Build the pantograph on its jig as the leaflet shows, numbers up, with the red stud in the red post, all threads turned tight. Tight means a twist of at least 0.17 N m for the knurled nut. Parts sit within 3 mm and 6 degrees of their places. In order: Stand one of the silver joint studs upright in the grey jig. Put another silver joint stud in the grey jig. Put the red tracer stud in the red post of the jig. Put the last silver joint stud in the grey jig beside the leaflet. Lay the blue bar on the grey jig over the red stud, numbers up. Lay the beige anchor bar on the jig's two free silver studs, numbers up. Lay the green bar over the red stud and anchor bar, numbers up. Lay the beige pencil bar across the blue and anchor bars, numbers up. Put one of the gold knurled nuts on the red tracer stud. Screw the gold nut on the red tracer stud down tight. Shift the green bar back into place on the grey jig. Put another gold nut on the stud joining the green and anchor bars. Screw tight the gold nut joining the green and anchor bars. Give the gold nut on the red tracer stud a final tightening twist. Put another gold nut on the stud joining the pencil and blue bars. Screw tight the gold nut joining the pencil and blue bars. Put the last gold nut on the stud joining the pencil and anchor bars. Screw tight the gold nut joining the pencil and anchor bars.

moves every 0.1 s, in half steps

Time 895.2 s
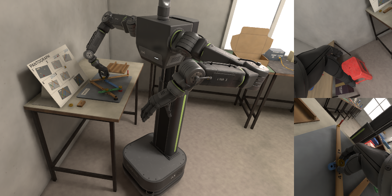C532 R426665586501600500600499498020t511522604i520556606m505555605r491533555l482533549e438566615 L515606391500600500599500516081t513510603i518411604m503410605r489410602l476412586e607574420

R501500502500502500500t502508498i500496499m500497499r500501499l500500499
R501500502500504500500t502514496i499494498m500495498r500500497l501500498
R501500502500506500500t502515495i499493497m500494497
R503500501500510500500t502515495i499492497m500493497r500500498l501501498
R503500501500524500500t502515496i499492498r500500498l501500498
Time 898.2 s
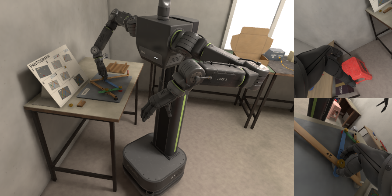C532 R426665586501600500552500414034t510516604i521563605m505562605r492534551l482533546e450561623 L515606391500600500599500516081t513510603i518411604m503410605r489410602l476412586e607574420

R501496502t502500500r500500502
R501480502
R501458502t501500500r500500502
R500432500r500500502l500500501
R502414499
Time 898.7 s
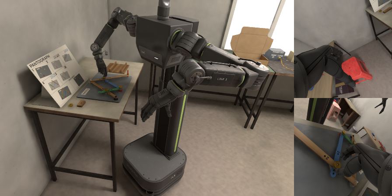C532 R426659586501600500551500414035t512516604i520563605m505563605r492534554l482533549e454559625 L515606391500600500599500516081t513510603i518411604m503410605r489410602l476412586e607573420

R502418499r500500502
R503434501
R501460502
hold
hold
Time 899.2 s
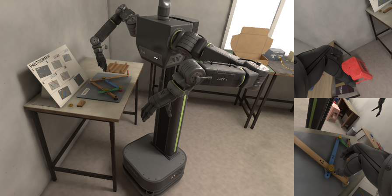C532 R426647586501600500552500414035t512516604i520563605m505563605r492534556l482533550e461554628 L515606391500600500599500516081t513510603i518411604m503410605r489410602l476412586e607573420

hold
hold
R502494499 L503494501
R502482499e503486501 L501482502e500486500
R502464499e505470502 L500464500e500470500
R500452500e503456501 L500452500e500456500
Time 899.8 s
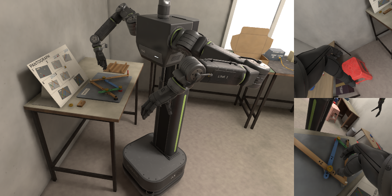C532 R426644586501600500552500414035t512516604i520563605m505563605r492534556l482533550e461552628 L515604391500600500599500516081t513510603i518411604m503410605r489410602l476412586e607572420

R501454502e498452501 L502454499e500450500
R501466502e497462499 L503466501e501462502
hold
hold
hold
L500498500
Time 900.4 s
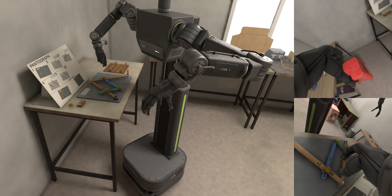C532 R426638586501600500552500414035t512516604i520563605m505563605r492534556l482533550e461546628 L515597391500600500599500516081t513510603i518411604m503410605r489410602l476412586e607565420

hold
hold
R493502479
R482504455
R468510420
R456514394
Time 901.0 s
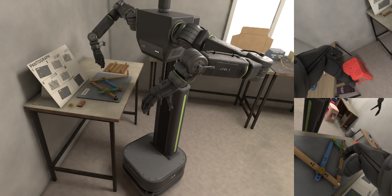C532 R424639580501600500552500414035t512516604i520563605m505563605r492534556l482533550e457547626 L515597391500600500599500516081t513510603i518411604m503410605r489410602l476412586e607565420

R447518369499498503500
R443518358
R441518350
R442518347
R441518346
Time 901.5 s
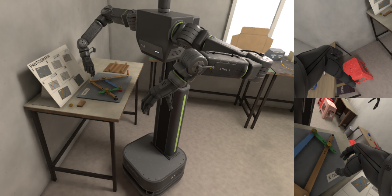C532 R411643549501600501553500415035t512516604i520563605m505563605r492534556l482533550e437556615 L515597391500600500599500516081t513510603i518411604m503410605r489410602l476412586e607565420

R441518346
R439520346e415546389
R439518346e420540378
R440518348499500503500
R442518352
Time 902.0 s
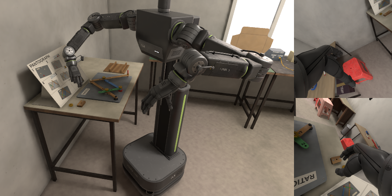C532 R399648517501600500553500415035t512516604i520563605m505563605r492534556l482533550e419565591 L515597391500600500599500516081t513510603i518411604m503410605r489410602l476412586e607565420

R449516368
R458514389
R470518425
R484522459
R493522483
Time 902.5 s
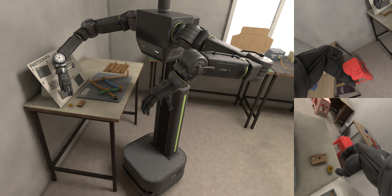C532 R392652499501600500553500415035t512516604i520563605m505563605r492534556l482533550e413572571 L515597391500600500599500516081t513510603i518411604m503410605r489410602l476412586e607565420

R497516495499500503500
R500510500
R499506503
R501504502
hold
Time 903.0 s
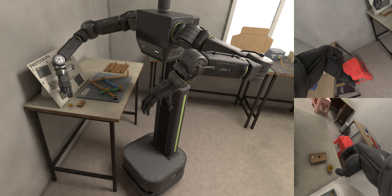C532 R392654498500600500553500415035t512516604i520563605m505563605r492534556l482533550e414574570 L515597391500600500599500516081t513510603i518411604m503410605r489410602l476412586e607565420

hold
hold
R501516502e501508490
R501536502e501516481
R501558502e504530470
R500568500
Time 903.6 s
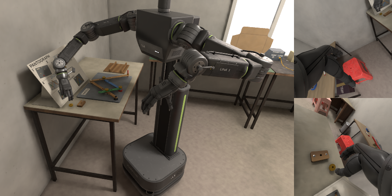C532 R392660498500600500553500415035t512516604i520563605m505563605r492534556l482533550e414576567 L515597391500600500599500516081t513510603i518411604m503410605r489410602l476412586e607565420

R499566503
R501558502
R501544502
R501530502
R501520502
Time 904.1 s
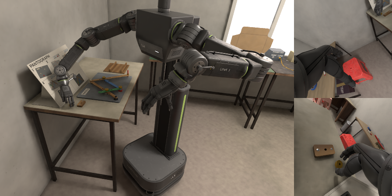C532 R391670498500600500553500415035t512516604i520563605m505563605r492534556l482533550e416583562 L515597391500600500599500516081t513510603i518411604m503410605r489410602l476412586e607565420

R501512502
R501508502
R501504502
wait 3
R501500502
R500502504
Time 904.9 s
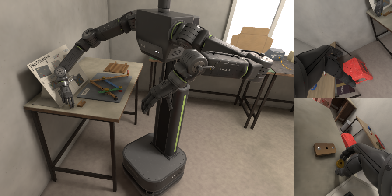C532 R391672498500600500553500415035t512516604i520563605m505563605r492534556l482533550e417585561 L515597391500600500599500516081t513510603i518411604m503410605r489410602l476412586e607565420

hold
hold
hold
Rt500503500i500497500m500497500
R501498502t500505500i500495500m500495500
R502496504
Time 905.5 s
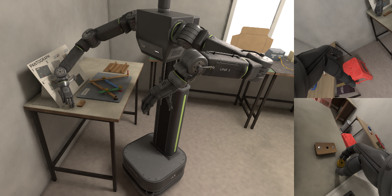C532 R391673499500600500553500415030t512518604i520560605m505561605r492534556l482533550e417585561 L515597391500600500599500516081t513510603i518411604m503410605r489410602l476412586e607565420

Rt500504500i500495500m500495500
Rt500504500i500495500m500495500
Rt500504500i500495500m500495500
Rt500504500i500495500m500495500
Rt500499500i500495500m501500500
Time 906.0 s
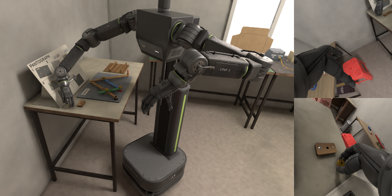C532 R391672499500600500553500415019t512522605i520554606m505555606r492534556l482533550e417585562 L515597391500600500599500516081t513510603i518411604m503410605r489410602l476412586e607565420

Rt500503499i500499499m500498499
Rt501508498i499498499m500497498r500500498l500500499
Ri499499499l500500498
R501500502t501506499m500497499r500500497
Rl500500498
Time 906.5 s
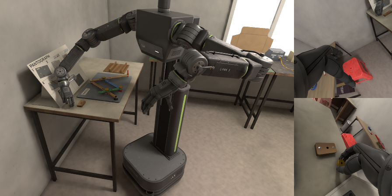C532 R391672499500600500553500415018t513523604i520553605m505554605r492534553l482533548e417585562 L515597391500600500599500516081t513510603i518411604m503410605r489410602l476412586e607565420

Ri500497499r500500498l500500498
Rt500506499r500500498
Rl500501498
Rr500501499
Rr499501499
hold
Rr500501499
Rt500507498r500501499
R501492502500498500500l500500499
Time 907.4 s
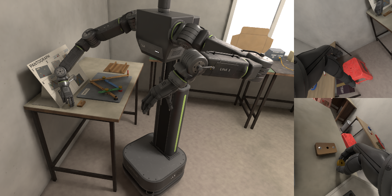C532 R391672499500600500553500415018t513523604i520553605m505554605r492535550l482534545e417585562 L515597391500600500599500516081t513510603i518411604m503410605r489410602l476412586e607565420

R501478502500496500500m500496499
R501454502500488500500r500500499
R501428502500476500500e486458512
R505416522500460500500e481452515
R512420555499442498500e485452527
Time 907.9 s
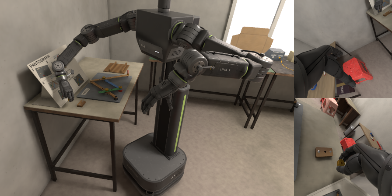C532 R392661500499600500565501424018t512523604i520553605m505554605r492535549l482534544e414579564 L515597391500600500599500516081t513510603i518411604m503410605r489410602l476412586e607565420

R517440593499430498500
R521464623501424497500
R526484639502422499500
R527494645502422499500
R528498647502422499500e508474553
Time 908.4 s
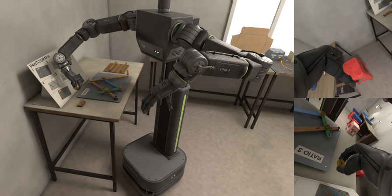C532 R395655522499600499593501462018t512523604i520553605m505554605r492535549l482534544e415573575 L515597391500600500599500516081t513510603i518411604m503410605r489410602l476412586e607565420

R526498648502422499500e509462550
R527498649503424496500e507462546
R529500648503424496500e515464553
R529500648504424498500e520464557
R529500646502424499500e523466558
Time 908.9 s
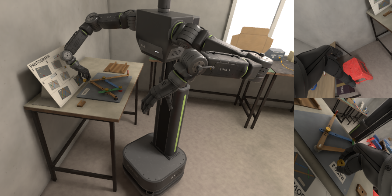C532 R400655555499600499598501520018t512523604i520553605m505554605r492535549l482534544e417565587 L515597391500600500599500516081t513510603i518411604m503410605r489410602l476412586e607565420

R527500633502430499500e523470554
R524504615501440497500
R518510583502456499500
R512518551502474499500
R507522526
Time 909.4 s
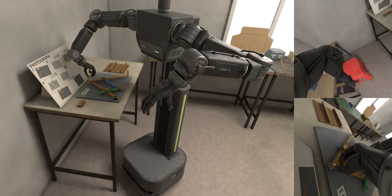C532 R404657574499600499585501552018t512523604i520553605m505554605r492535549l482534544e422561596 L515597391500600500599500516081t513510603i518411604m503410605r489410602l476412586e607565420

R503518510
R502512504
R501506502
hold
hold
hold
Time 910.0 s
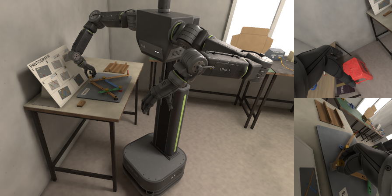C532 R404659574500600500585500553018t512523604i520553605m505554605r492535549l482534544e421562595 L515597391500600500599500516081t513510603i518411604m503410605r489410602l476412586e607565420

R501506502
R500510504
R500512504
R502510504
R503508501t501507498m500495498
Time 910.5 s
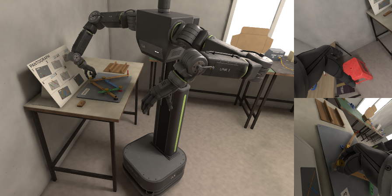C532 R404661575500600500585500553018t512523604i520553605m505554605r492535549l482534544e421563594 L515597391500600500599500516081t513510603i518411604m503410605r489410602l476412586e607565420

R503506501
R503506501
R501506502
hold
hold
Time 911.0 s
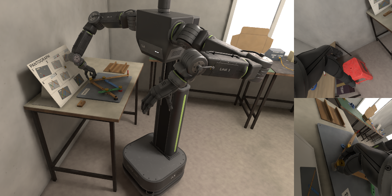C532 R404663575500600500585500553018t513523604i520553605m506554605r492535549l482534544e420564593 L515597391500600500599500516081t513510603i518411604m503410605r489410602l476412586e607565420

hold
R501500502
R501502502500502500500
R501504502500514500500
R503504501500534500500
R503504501500572500500
R503502501500608500500
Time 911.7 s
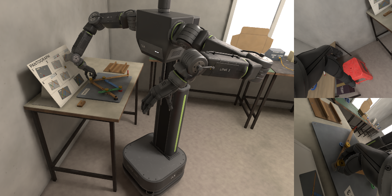C532 R404664575500600500593500537018t512523604i520553605m506554605r492535549l482534544e421565594 L515597391500600500599500516081t513510603i518411604m503410605r489410602l476412586e607565420

R501502502500632500500
R501502502498642501500
R501502502498646501500
R500500500498648501500
R500500500498648501500
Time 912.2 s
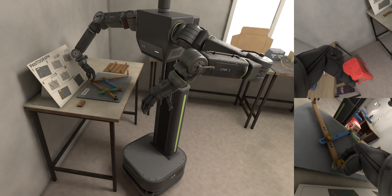C532 R404664574499600500583501445018t512523604i520552605m506554605r492535549l482534544e427564604 L515597391500600500599500516081t513510603i518411604m503410605r489410602l476412586e607565420

R499500503497644499500t502508499m499496499
R499500503497616499500
R500500504498582501500
R499500503500558500500
R499500503500546500500
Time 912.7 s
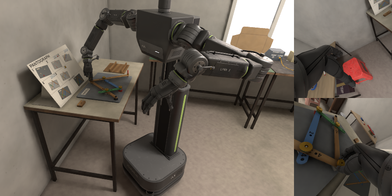C532 R404664574500600500522500402018t513523604i520553605m505554605r492535549l482534544e435560613 L515597391500600500599500516081t513510603i518411604m503410605r489410602l476412586e607565420

R501502502500542500500e516490516
R501502502498540501500
R503502501498540501500
R503502501498532501500
hold
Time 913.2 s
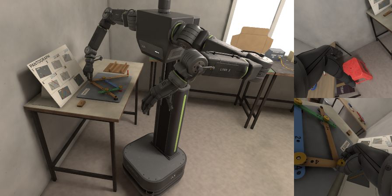C532 R404664575500600500496500400018t513524604i520553605m505554605r492535549l482534544e440559617 L515597391500600500599500516081t513510603i518411604m503410605r489410602l476412586e606565420

hold
hold
hold
R501500502500494500500t500506499
R501498502500486500500t500503500i500498500m500498500
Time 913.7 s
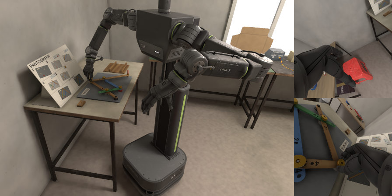C532 R404664575500600500492500400018t513523604i520553605m505554605r492535549l482534544e441559617 L515597391500600500599500516081t513510603i518411604m503410605r489410602l476412586e606565420

R500490500500466500500t500499500i500501500m500501500
R498480501500444500500i500501500
R499476503500412500500t500498500i500502500m500502500
R501478502502394499500t500498500i500502500m500502500
R501486502502414499500i500503500m500503500
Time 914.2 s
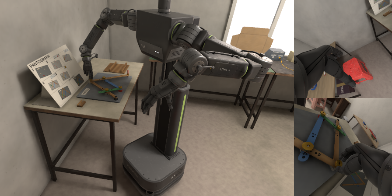C532 R404661575499600500533500406022t513521605i520556605m505556606r492535549l482534544e436560614 L515597391500600500599500516081t513510603i518411604m503410605r489410602l476412586e606565420

R501492502502448499500t500498500i500503500m500503500r500500502l500499502
Rr500500503l500499503
Rr500499503
Ri500501500r500500503l500500503
Rt499500500l501500501
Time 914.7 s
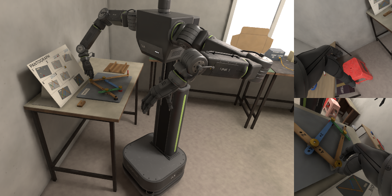C532 R404660575500600500554500416027t513520605i520559605m505559606r492535553l481533548e433560611 L515597391500600500599500516081t513510603i518411604m503410605r489410602l476412586e607565420

R502498499500476500500t499506500i500495500m500494500r500499503l501499503
R502498499500436500500e474510469
R502500499500398500500t500506500m500494500r500499502
R502500499500376500500t500502499m500498499
R500500500502366499500t501506498i499497499m500496498r500500499l500501499
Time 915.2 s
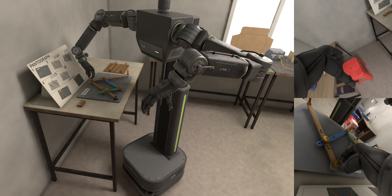C532 R404660575499600499590500457015t513526604i520554605m505553605r492534555l482532550e428562605 L515597391500600500599500516081t513510603i518411604m503410605r489410602l476412586e606565420

R500498500502362499500t500501500i500499500m500499500r500501500l500501500
R501502502502362499500t500505499i499498499m500497499r500500499l500501499
R500506500502362499500t500505499i500498500r500500498l500500498
R500510500503412501500m500497499
R500510500503500501500t500498501i500502501m500501501r500500501l500500501
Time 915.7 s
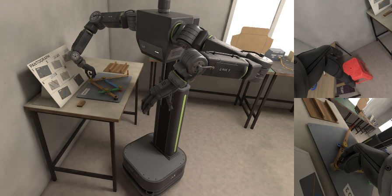C532 R404661575500600500593500538005t513532603i520551605m505549604r492534553l482533548e422564596 L515597391500600500599500516081t513510603i518411604m503410605r489410602l476412586e607565420

R501508502500582500500t500495502i500501501
R501506502500630500500t500494502
R499506503498650501500t500494502i500499500m500503502
R497506504500656500500t501494501
R497506504497658499500m500503502
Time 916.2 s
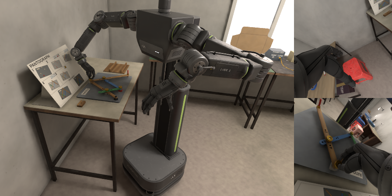C532 R404661574499600500587501451008t511530604i520552605m505550604r492534555l482533550e426564603 L515597391500600500599500516081t513510603i518411604m503410605r489410602l476412586e607565420

R498508505497660499500t502494502m501504502
R498506505497660499500t502494502
R499502507497660499500t503494502m500500499
R500498509499608498500t503494502m500499499e551474543
R500494509499512498500t504494501
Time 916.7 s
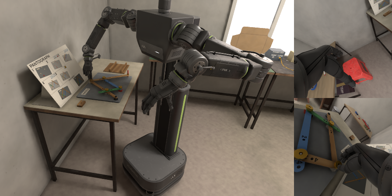C532 R404661574499600501509501400014t512526605i520551605m506553605r492534555l482533550e438558615 L515597391500600500599500516081t513510603i518411604m503410605r489410602l476412586e606566420

R501492506499426498500m500499500
R501492502500372500500t500501500e449526453
R501494502500352500500t498504499e437526439
R499496503502346499500
R499498503502344499500
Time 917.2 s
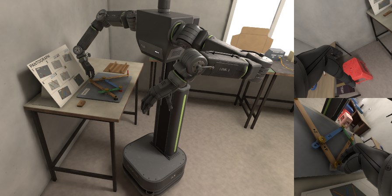C532 R404660574499600499583500444013t513526605i520551605m506552605r492534555l482533550e430562607 L515597391500600500599500516081t513510603i518411604m503410605r489410602l476412586e606565420

R499498503503342501500
R499500503503342501500
R498504501503342501500e462506448
R497508499503396501500
R497510499502490499500
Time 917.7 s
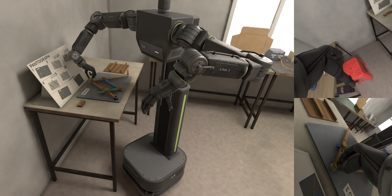C532 R404661575500600499593501537012t512527604i520551605m505551605r492534555l482533550e422564597 L515597391500600500599500516081t513510603i518411604m503410605r489410602l476412586e607566420

R500508500502576499500
R501508502500628500500
R498506501500650500500
R496506502500658500500
R496506502500660500500t501501500m500502502
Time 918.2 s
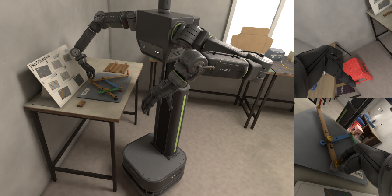C532 R404661574500600500587500451012t512526604i520551605m506550604r492534555l482533550e427564603 L515597391500600500599500516081t513510603i518411604m503410605r489410602l476412586e606566420

R497506504498660501500
R497504504498660501500t501501500m499503502
R497500506498660501500
R498496505499606498500t501502500
R499492507499512498500m500504503
